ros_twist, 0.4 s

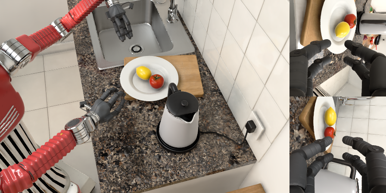R 476 332 145, 7 97 -22, -4 22 97, 17, tips 18 -17 146, 18 16 146, -18 17 146, -18 -17 146. L 320 633 158, 68 -39 -62, 50 -38 78, 24, tips 19 19 146, 18 -20 147, -18 -20 147, -18 20 147. Camera 933 -245 1107, -31 52 -80, 86 50 0

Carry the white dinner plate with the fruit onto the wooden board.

right_twist: {linear: {x: -0.002, y: -0.013, z: 0.025}, angular: {x: 0.00, y: 0.00, z: 0.00}}
right_gripper: {position: 0.017}
right_thumb: {thumb_x: 0.000, thumb_y: 0.000, thumb_z: 0.000}
right_index: {index_x: 0.000, index_y: 0.000, index_z: 0.000}
right_middle: {middle_x: 0.000, middle_y: 0.000, middle_z: 0.000}
right_ring: {ring_x: 0.000, ring_y: 0.000, ring_z: 0.000}
left_twist: {linear: {x: -0.016, y: 0.005, z: 0.034}, angular: {x: 0.00, y: 0.00, z: 0.00}}
left_gripper: {position: 0.024}
left_thumb: {thumb_x: 0.000, thumb_y: 0.000, thumb_z: 0.000}
left_index: {index_x: 0.000, index_y: 0.000, index_z: 0.000}
left_middle: {middle_x: 0.000, middle_y: 0.000, middle_z: 0.000}
left_ring: {ring_x: 0.000, ring_y: 0.000, ring_z: 0.000}
